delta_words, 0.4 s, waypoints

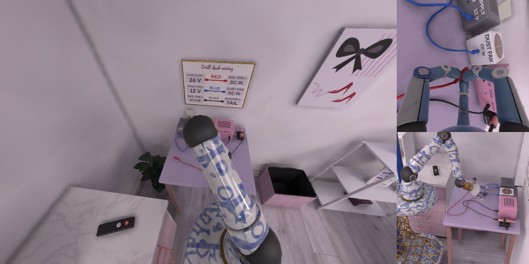R 59 684 559, -26 57 78, 73 -42 54, 6, tips 0 -13 133, 7 4 128, -10 8 133. Base. Head 4 46. Camera 744, 0 72 70, 100 0 0

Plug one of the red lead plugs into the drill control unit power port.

R right 38 down 6 away 20 tipnear 1 cw 18 tipright 1 close 6t500504497i498499499m506495495 B500500500
